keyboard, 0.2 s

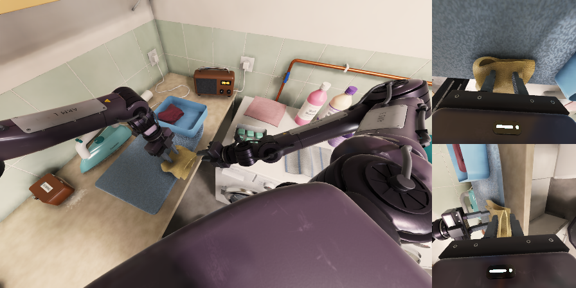R -58 530 310, -76 58 30, 53 82 -22, 26. L -185 535 312, 29 95 -11, 37 0 93, 36. Base. Camera 1491, 0 82 57, 100 0 0

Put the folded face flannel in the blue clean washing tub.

R> a12 f8 s7 z40
